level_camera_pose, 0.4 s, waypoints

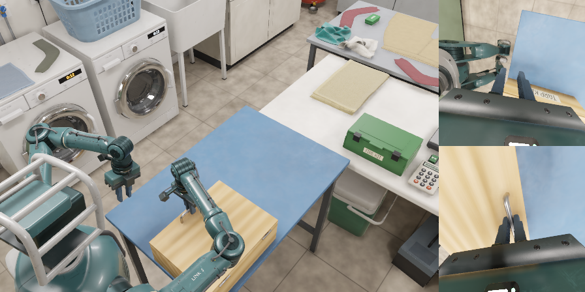R -142 1130 792, 4 100 -4, -74 6 67, 10. L -368 1060 804, -13 98 -15, 67 20 71, 25. Base. Camera 2084, -3 72 70, 100 4 0
R465782448504600496426506567010 L408765451487598485567520571025 B500500500

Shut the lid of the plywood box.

R465782448504600495426506567007
